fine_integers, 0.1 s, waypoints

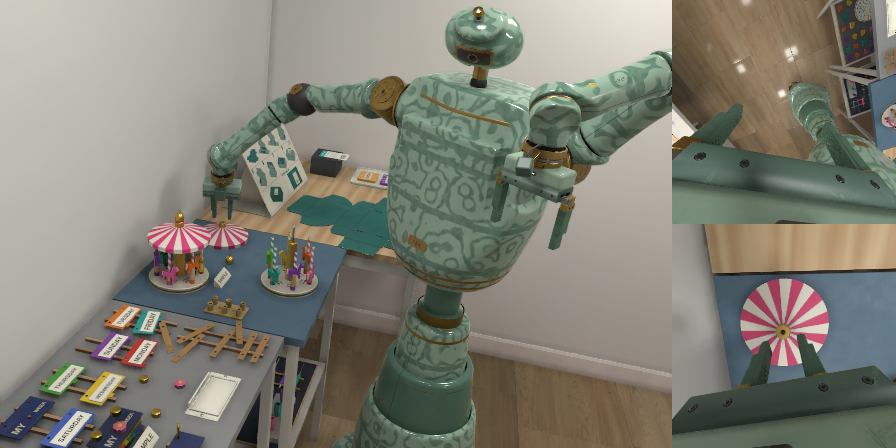R 250 -694 88, -11 -13 -99, -76 65 0, 37. L 300 350 502, 0 0 -100, 0 -100 0, 110. Base. Camera 1250 880 948, -62 -66 -42, -76 65 11
25013,-69449,8836,12419,-27121,1073,3652,29974,35008,50200,-31407,-12,-4,11000,0,0,0

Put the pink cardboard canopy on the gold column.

24395,-70124,7493,12329,-27114,1077,3652,29938,35008,50203,-31409,-17,-48,11000,-7,31,-3
